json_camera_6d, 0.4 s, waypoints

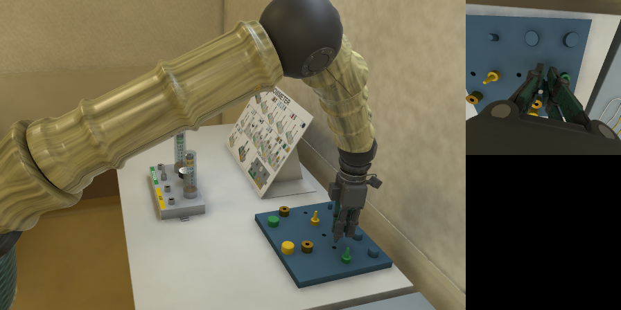R 281 188 1115, -3 89 45, 6 45 -89, 9. Base. Camera 743, 3 -89 -45
{"arm": {"position": [0.281, 0.188, 1.115], "rotation": [0.998, -0.004, 0.063, 0.058, 0.453, -0.889], "gripper": 0.009}, "base": [0.000, 0.000, 0.000]}

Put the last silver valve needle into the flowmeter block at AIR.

{"arm": {"position": [0.245, 0.138, 1.113], "rotation": [0.999, -0.004, 0.052, 0.049, 0.452, -0.891], "gripper": 0.007}, "base": [0.000, 0.000, 0.000]}
